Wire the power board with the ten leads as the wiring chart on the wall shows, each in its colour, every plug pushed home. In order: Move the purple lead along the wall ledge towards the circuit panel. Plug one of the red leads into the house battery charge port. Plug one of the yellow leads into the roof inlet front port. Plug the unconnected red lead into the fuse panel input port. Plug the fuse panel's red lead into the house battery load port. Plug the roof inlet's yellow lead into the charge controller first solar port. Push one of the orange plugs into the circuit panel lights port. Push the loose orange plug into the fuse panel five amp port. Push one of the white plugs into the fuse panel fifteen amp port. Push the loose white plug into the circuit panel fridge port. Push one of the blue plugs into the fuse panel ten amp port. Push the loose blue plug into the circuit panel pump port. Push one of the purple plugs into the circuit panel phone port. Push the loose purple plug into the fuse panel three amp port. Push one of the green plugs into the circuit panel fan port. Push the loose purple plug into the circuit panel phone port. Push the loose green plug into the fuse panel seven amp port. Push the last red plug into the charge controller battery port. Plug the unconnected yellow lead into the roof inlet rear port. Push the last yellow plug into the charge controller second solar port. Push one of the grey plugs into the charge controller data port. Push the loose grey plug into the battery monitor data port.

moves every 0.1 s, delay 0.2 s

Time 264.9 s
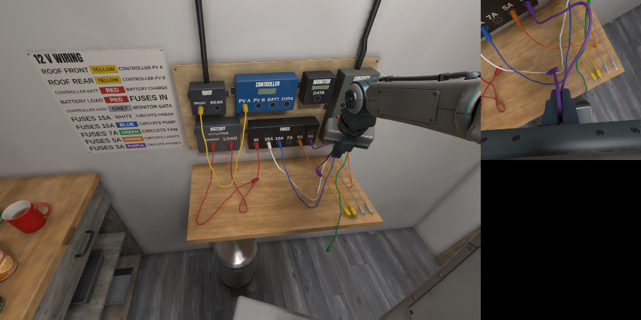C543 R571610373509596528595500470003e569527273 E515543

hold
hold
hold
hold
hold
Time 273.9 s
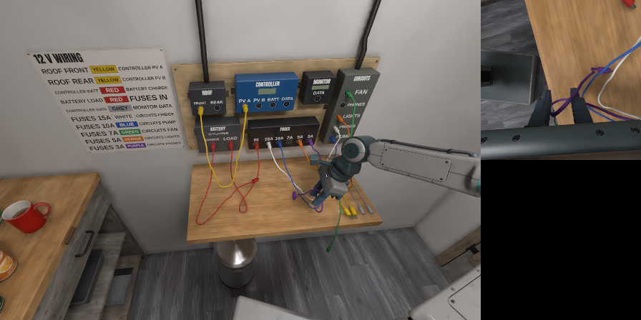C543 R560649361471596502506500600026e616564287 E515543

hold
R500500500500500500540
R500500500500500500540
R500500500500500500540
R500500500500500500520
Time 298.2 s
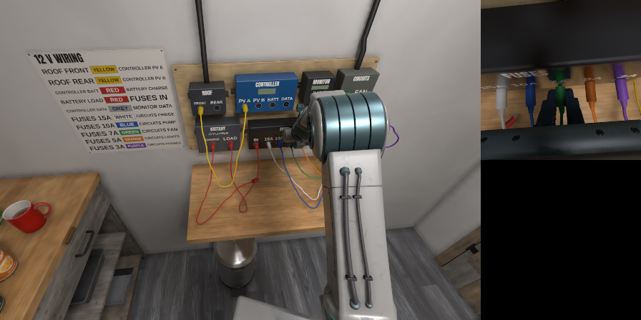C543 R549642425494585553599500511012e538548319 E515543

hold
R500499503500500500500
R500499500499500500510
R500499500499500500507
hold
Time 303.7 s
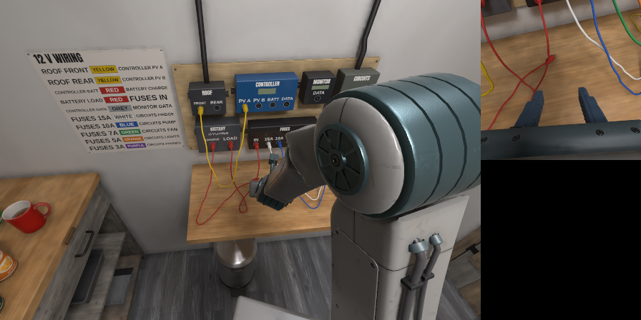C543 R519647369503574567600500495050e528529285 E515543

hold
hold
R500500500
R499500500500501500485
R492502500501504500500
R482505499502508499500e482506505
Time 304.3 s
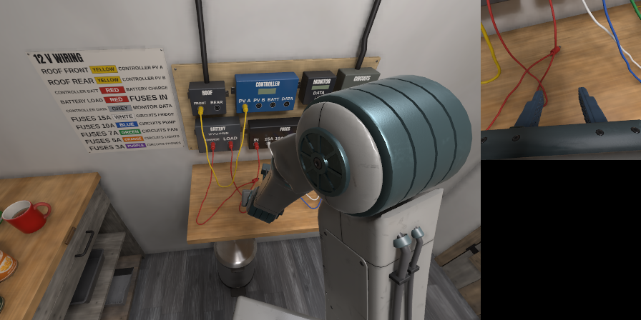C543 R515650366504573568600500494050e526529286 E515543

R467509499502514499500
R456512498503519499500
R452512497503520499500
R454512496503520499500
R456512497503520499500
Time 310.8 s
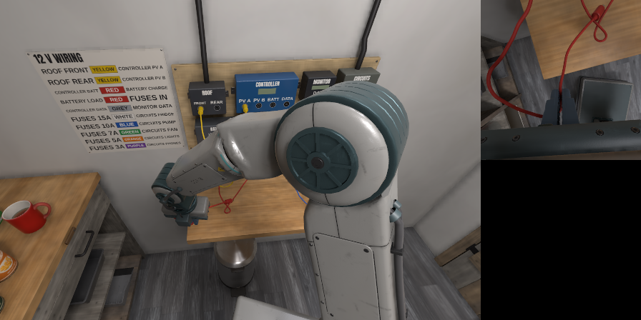C543 R465645338501598520600500493003e522532291 E515543

hold
R502498501
R504495503e500498496
R509491506500501500500
R513487509500502500500
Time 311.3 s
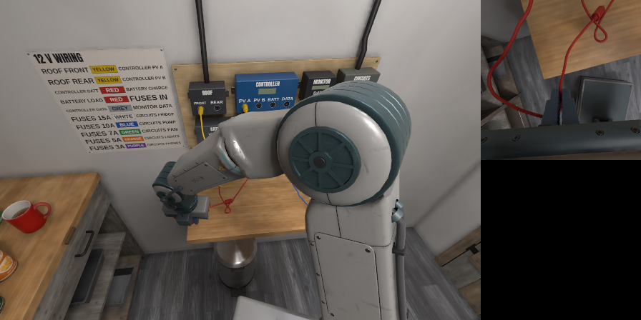C543 R465645338501598520600500494003e523532291 E515543

R517483512500503500500
R518480513500503500500
R520479514500503499500
R521480514500504500500
R521481514500504500500
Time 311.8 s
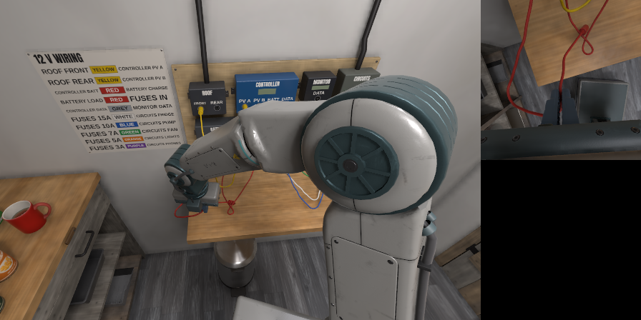C543 R473637344502598520599500489003e527530287 E515543

R521483513500503500500
R523486513500503500500
R525488514500503500500
R526489514500504500500
R526490513500504499500
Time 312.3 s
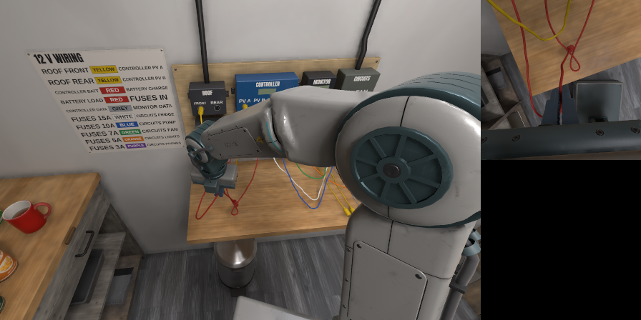C543 R485628352503598520599500483003e533527283 E515543

R527489513500503499500
R528488512500503500500
R528487510
R528486508500501500500e514498494
R527486507e516498495
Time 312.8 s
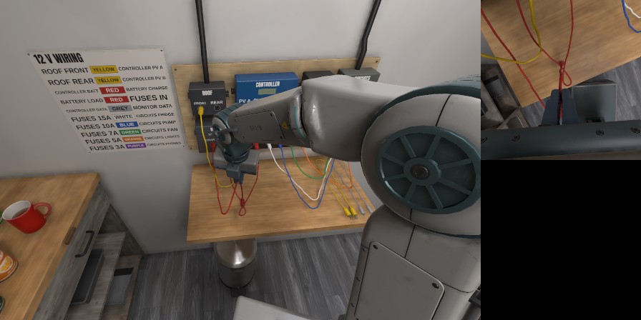C543 R499622358504598519597500477003e538526280 E515543

R526487506e514499494
R519489504e510499495
R513492503e507499497
R507495502e504499498
Re502500499
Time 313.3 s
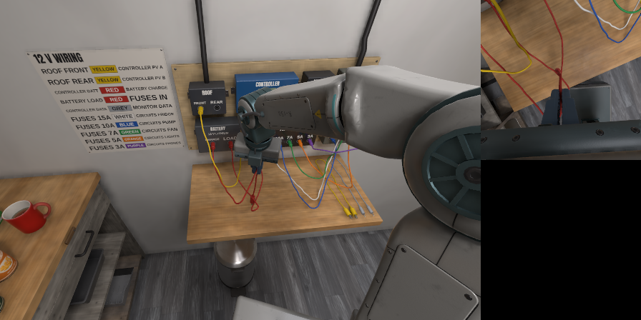C543 R512615362505598519597500476003e544525277 E515543

hold
hold
R501500500
hold
hold
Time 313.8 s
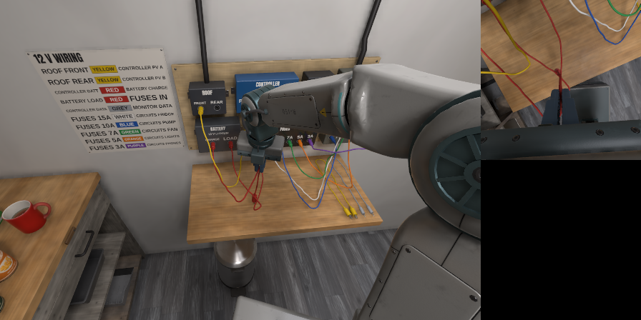C543 R513614362505598519597500477003e545525277 E515543

hold
hold
hold
R499503501
R498507502
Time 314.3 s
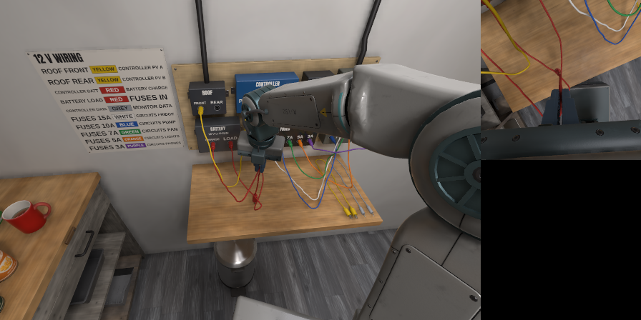C543 R513614362505598519597500476003e545525277 E515543

R498513505
R497518508
R496521510
R495522511
R495519512
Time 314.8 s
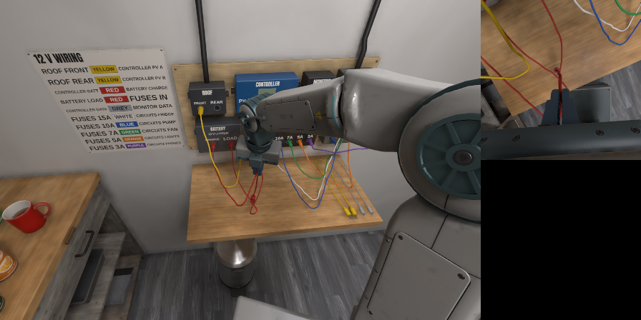C543 R512621364505598519597500476003e546526282 E515543

R494516514
R494512516
R494508518
R494504518
R494503517
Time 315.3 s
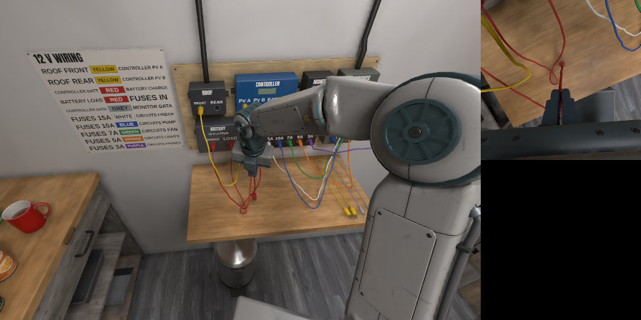C543 R509629372505598519597500476003e547531294 E515543

R495501517
R496500516
R498499512
R499500507
R500499503
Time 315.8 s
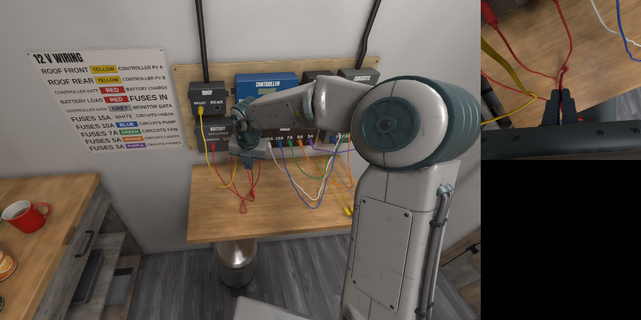C543 R506630381505598519597500477003e547535303 E515543

R500499501
R500496500
R500492499
R501485498
R501478498
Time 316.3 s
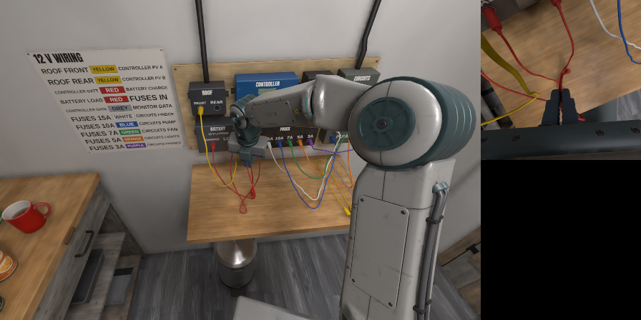C543 R506629382505598519597500477003e547536304 E515543

R501473498
R501472498
R502471497
R502470496
R503470495
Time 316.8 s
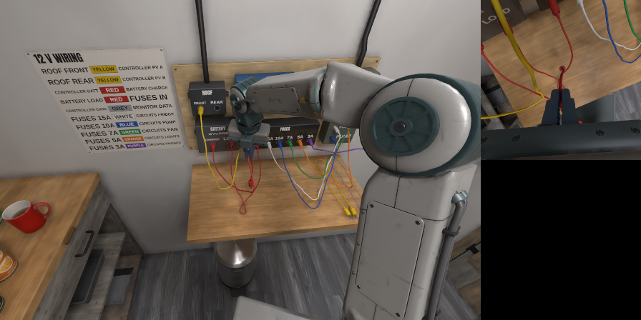C543 R506617381505598519597500476003e548533299 E515543

R505471493
R506472492
R505474492
R504481494
R502489496
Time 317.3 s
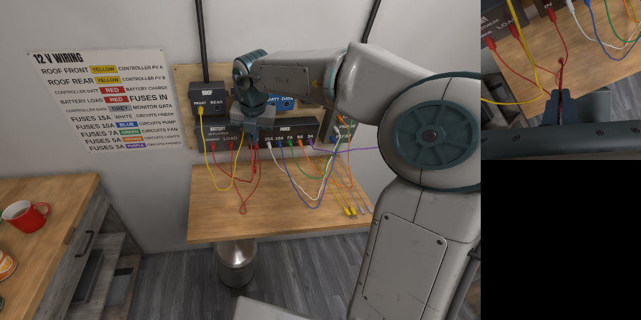C543 R509601378505598519597500476003e548530292 E515543

R501495499
hold
hold
hold
hold
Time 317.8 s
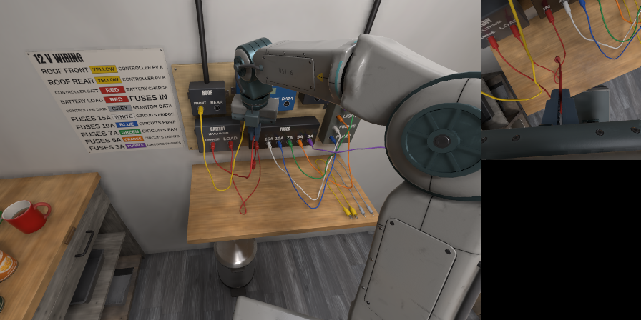C543 R509597377505598519597500476003e548529288 E515543

hold
hold
hold
hold
hold
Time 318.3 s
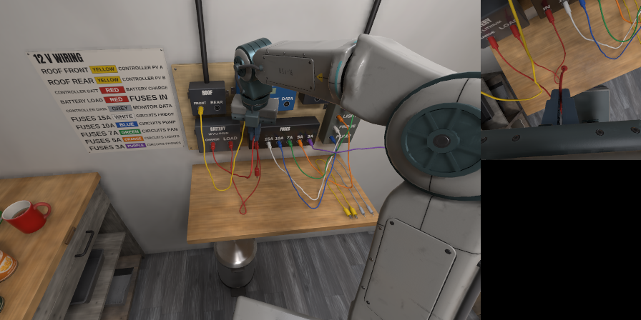C543 R509597377505598519597500476003e548529289 E515543

hold
hold
hold
hold
hold
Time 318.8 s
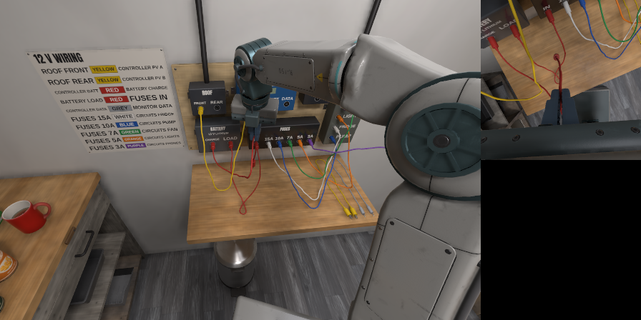C543 R509597377505598519597500476003e548529289 E515543

hold
hold
hold
hold
hold
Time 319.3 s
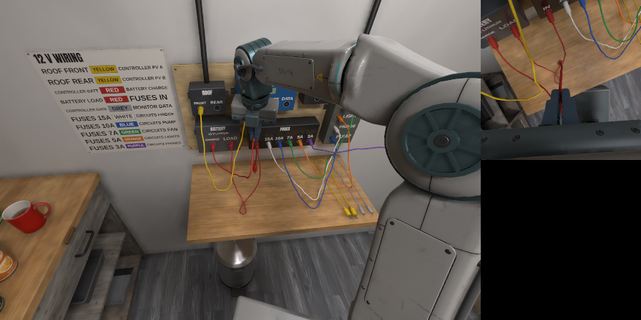C543 R509597377505598519597500476003e548529289 E515543

hold
hold
hold
hold
hold
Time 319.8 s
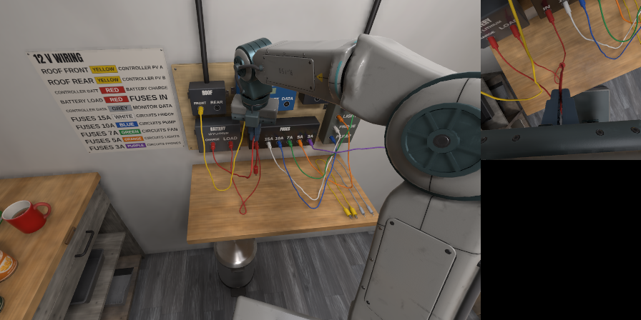C543 R509597377505598519597500476003e548529289 E515543

hold
hold
hold
hold
hold
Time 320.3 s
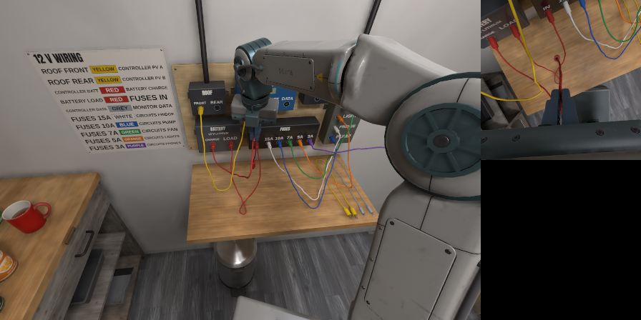C543 R509597377505598519597500476003e548529289 E515543

hold
hold
hold
hold
hold
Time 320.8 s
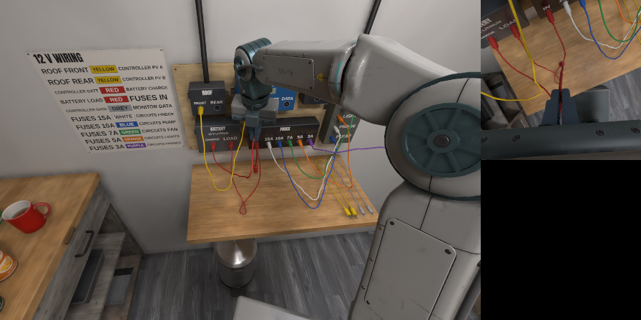C543 R509597377505598519597500476003e548529289 E515543

hold
hold
hold
hold
hold
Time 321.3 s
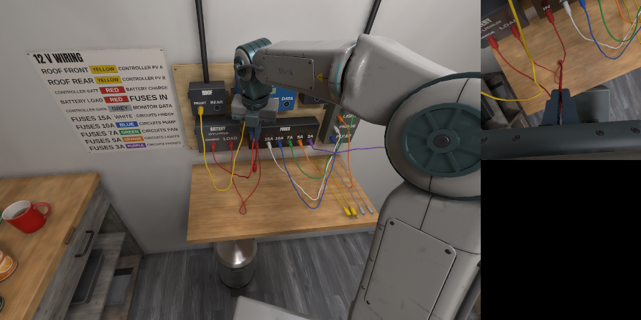C543 R509597377505598519597500476003e548529289 E515543

hold
hold
hold
hold
hold
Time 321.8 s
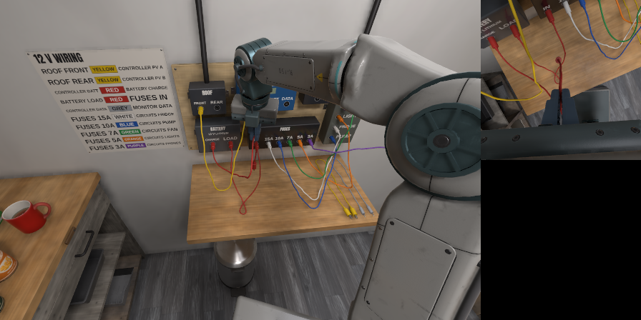C543 R509597377505598519597500476003e548529289 E515543

hold
hold
hold
hold
R504504497500501500500
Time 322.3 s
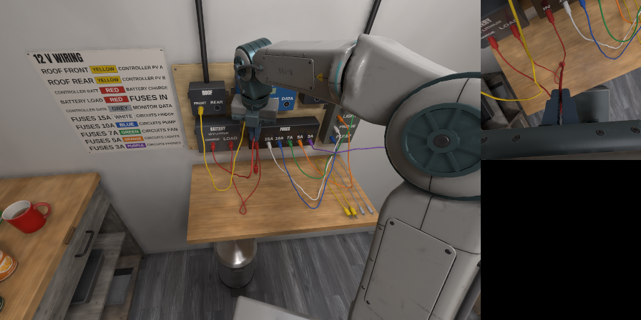C543 R509597377505598519597500476003e548529289 E515543

R509509494500502500500
R515516489500503500500
R520523485500504500500
R522528483500505500500
R522530484500506500500
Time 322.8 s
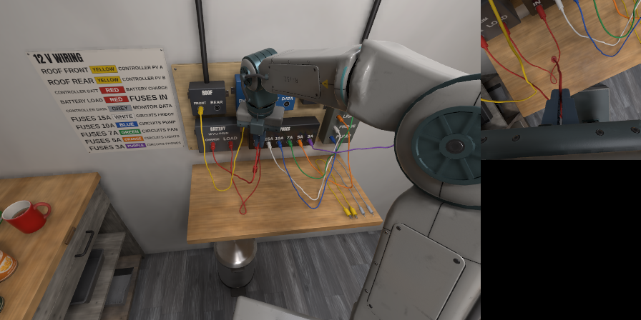C543 R514602373506598519596500473003e548527286 E515543

R519531487500507500500
R515531491500508500500
R512531493500509500500
R510532494500509500500
R507532494501509500500
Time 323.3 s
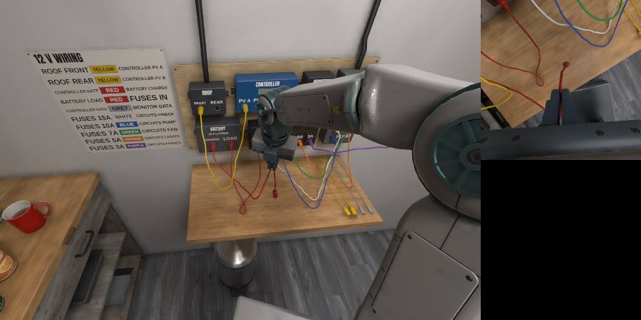C543 R524619367508598518592500461003e549526281 E515543

R503531494501509499500
R498530494501509499500
R493530494502509499500
R490531493503509498500
R487531492503509498500
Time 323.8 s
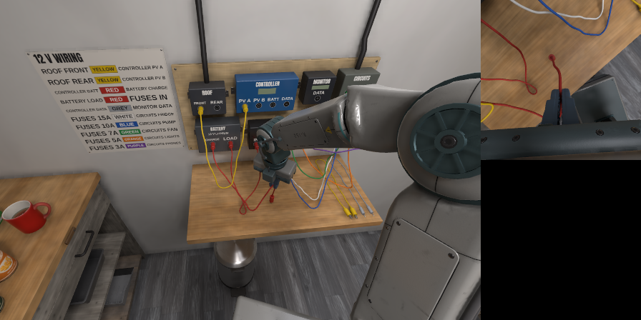C543 R526636363512598518584500446003e550528286 E515543

R484530492503508498500
R483528492503506498500
R482526491503505497500
R481526491503505497500
R480526491503505498500
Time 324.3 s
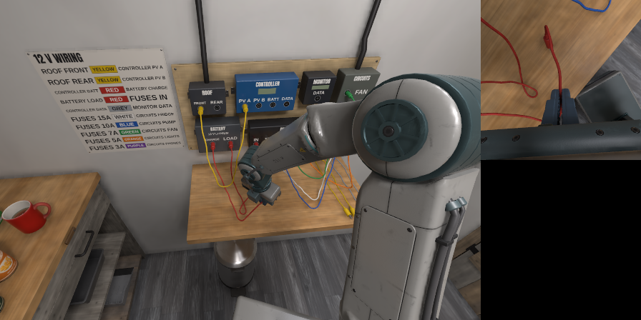C543 R518652359518596521576500435003e544532296 E515543

R480525491503505498500
R481523491503504497500
R481522492503504497500
R481521493503503497500
R481520493503502497500
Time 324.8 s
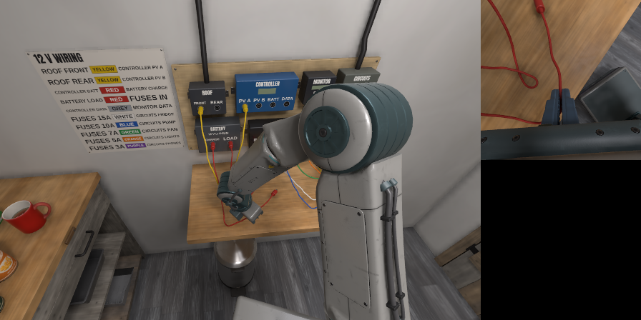C543 R507665354525594525570500429003e532538305 E515543

R482518493503502497500
R483516494503502497500
R488512496502502497500
R493508497501501498540
R497504498501500500540
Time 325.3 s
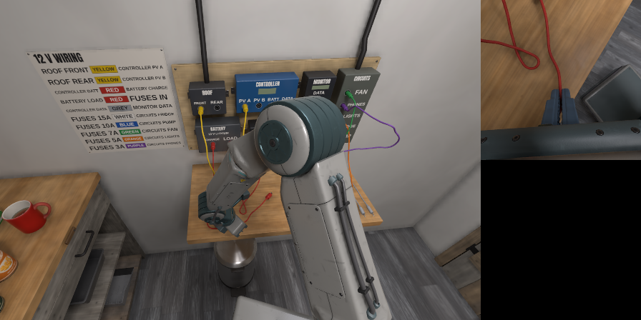C543 R498675351532591528567500425003e519545311 E515543

R499501499501500500540
R500499500500500500530
hold
hold
R500499500
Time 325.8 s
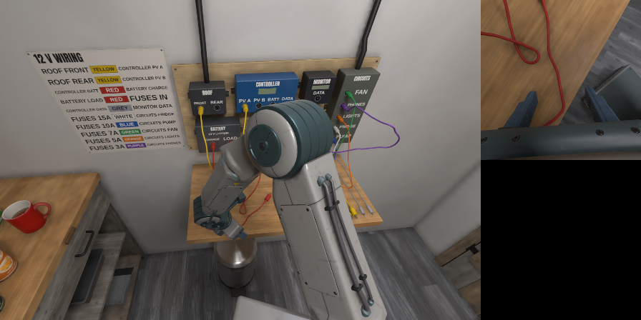C543 R497676350533590529566500425069e516547312 E515543

R500494500
R500486500
R502476500
R504468502500499500470
R511465505500496500500
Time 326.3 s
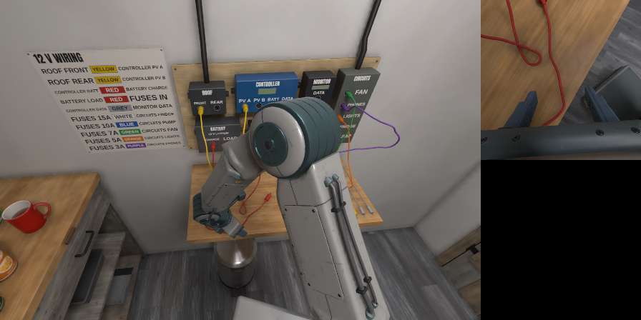C543 R496672350533590529566500425069e517546310 E515543

R519465509500493500500
R525467513500491500500
R527472515500491500500
R522480512500493500500
R515486508500495500500
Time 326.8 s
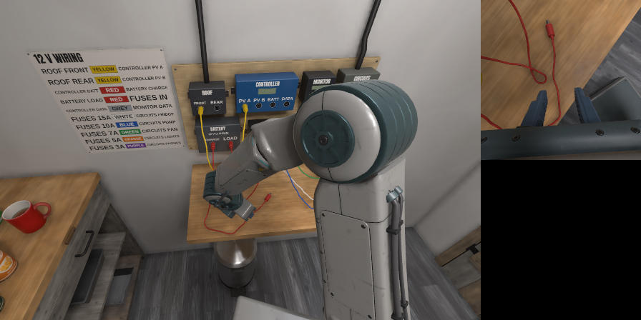C543 R505654355529590533574500433039e529535299 E515543

R508493504
hold
hold
hold
R503499505500499499491
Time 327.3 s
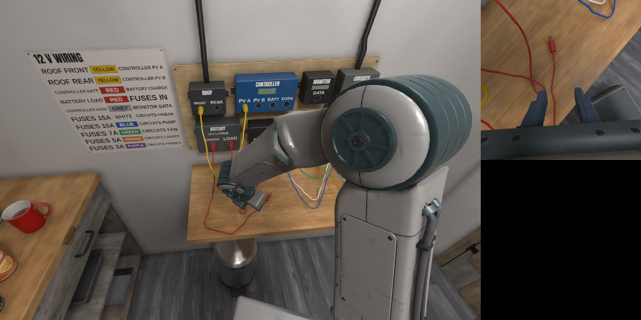C543 R511649358527590534578500437039e535531294 E515543

R508499513501498499500
R514499522502498499500
R519499529503497498500
R524499535504496497500
R525499538505495497500
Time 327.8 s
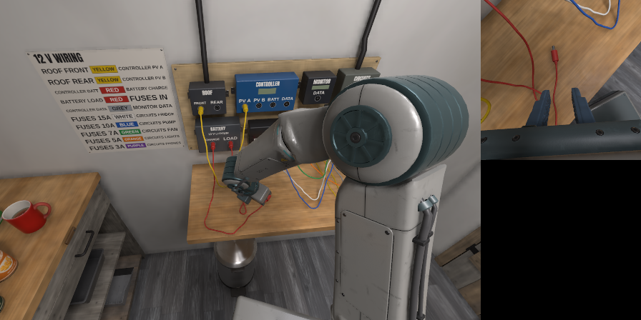C543 R515649365528589536580500440030e536532296 E515543

R522502535504496497500
R517506530503497498500e500509515
R511517521502498499500
R505526512
R501530506
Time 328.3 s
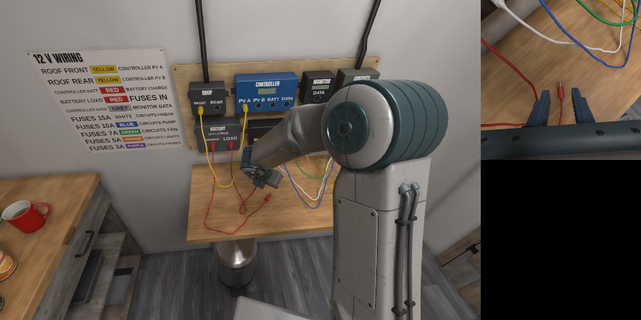C543 R526651382529585544584500445030e538536303 E515543

R500529502501500500500
R500523499
R500516499
R500508500
R500502500
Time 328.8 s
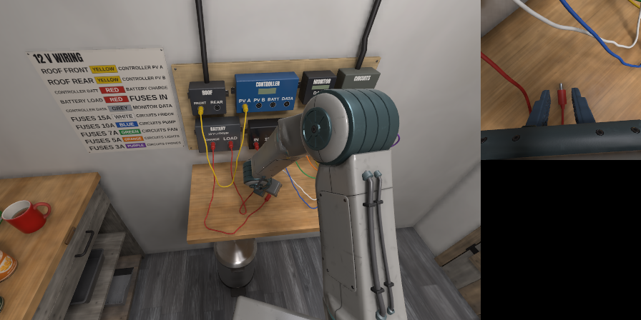C543 R527665385529585545584500446030e535543313 E515543

hold
hold
R500507500
R500514500499500500500
R499520499
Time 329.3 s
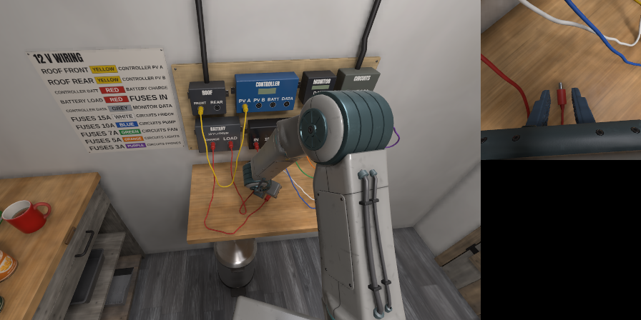C543 R527666385529585545584500446030e534544314 E515543

R499521499
R500519499
R500514500
R500509500500500501500
R500504499500500501469
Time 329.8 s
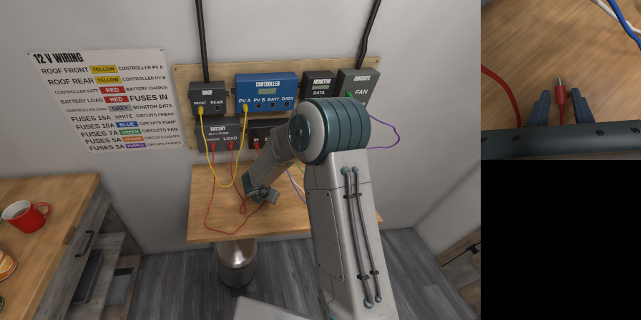C543 R527676384529585544584500445030e532550320 E515543

hold
R500500500
hold
R500499500
R500494500
R500486500
R500474499
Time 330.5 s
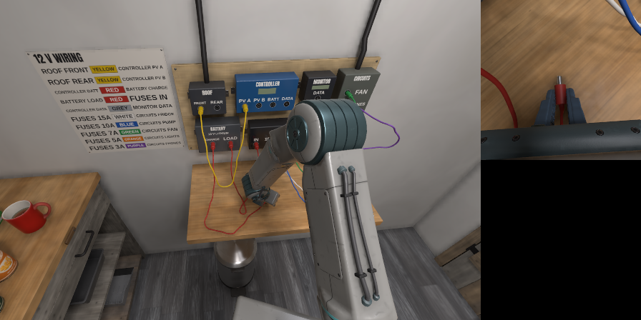C543 R527678384528585544584500445015e532551321 E515543

R500464500
R501457500
R501454501499500500500
R501452503499497500500
R501450506500493500500
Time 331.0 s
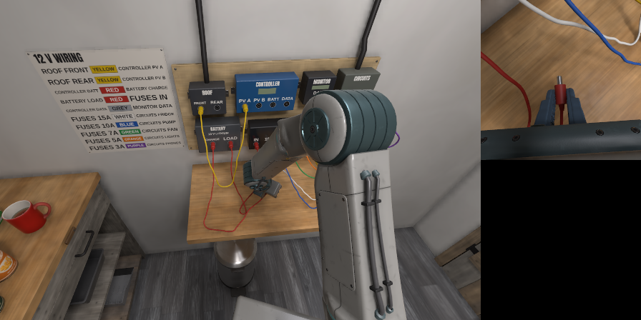C543 R526663384528585544584501446015e535543312 E515543

R503447511500488500500
R504444516500484500500
R504445519500481500500
R504446519501480500500
R504444520501479500500
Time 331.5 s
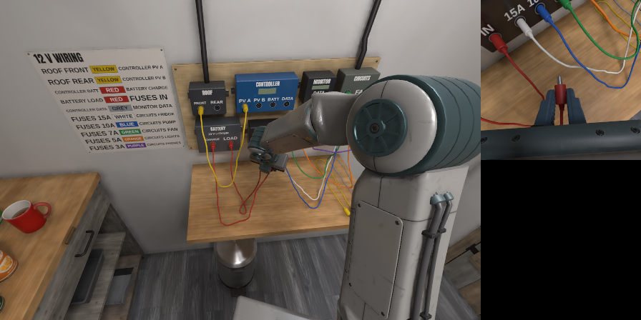C543 R528635389521585548592500460015e545532297 E515543

R504443521500478500500
R503447522500479500500
R503454522501481500500e531507507
R501469524501486500500e532513518
R502484526500492500500e525517526
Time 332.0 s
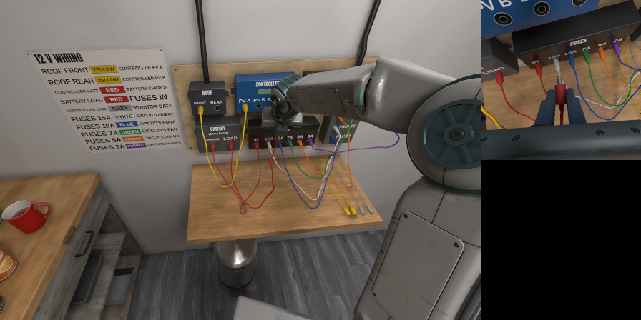C543 R529606400501585552600500497015e556530290 E515543

R498498525e516518527
R497503521e511517524
R498503514e507512516
R500501508e505507509
Re503503504
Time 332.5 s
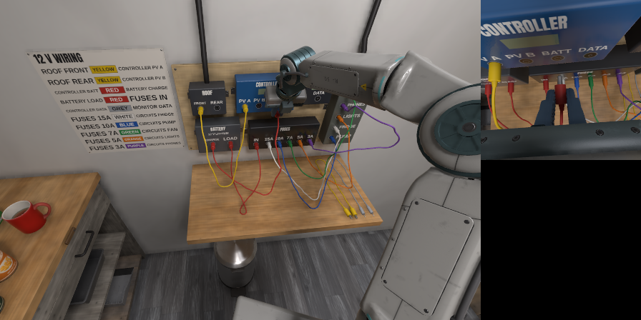C543 R529597412494585552599500511015e568538301 E515543

hold
hold
hold
hold
hold
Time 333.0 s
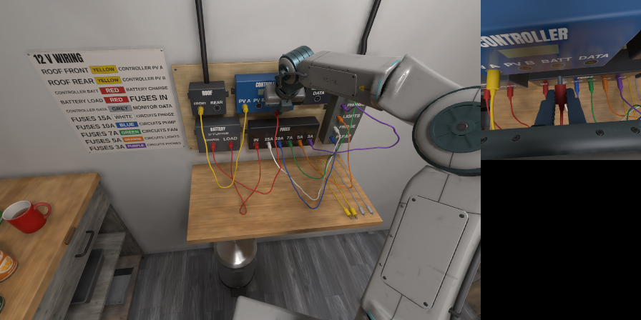C543 R529598414494585553599500511015e569540304 E515543

hold
hold
hold
hold
hold
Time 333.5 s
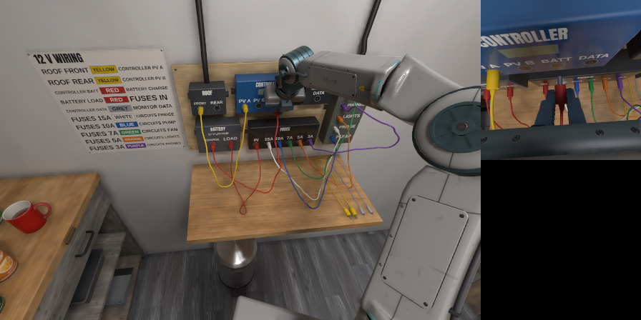C543 R529598414494585553599500511015e569540304 E515543

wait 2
R499499501
R499498502500499500500
R499498504
R499498504
R499499506
